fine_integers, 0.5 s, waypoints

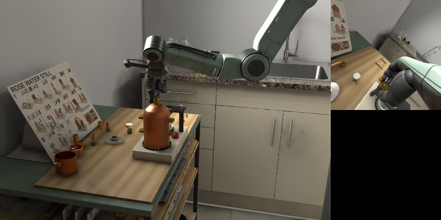R 626 24 1017, 0 0 -100, 16 -99 0, 30, tips 19 32 148, 31 81 149, 8 80 149, -13 51 67. Base. Camera 222 1445 1504, 23 -91 -33, -97 -24 1
62613,2384,101715,31295,2547,53,3014,1911,3151,14773,3061,8127,14942,845,8023,14897,-1338,5123,6702,0,0,0

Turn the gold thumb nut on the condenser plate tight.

62613,2401,101650,30212,8555,22,3400,1924,2943,14859,3062,8242,15043,846,8289,15001,-1332,4926,7768,-11,0,2
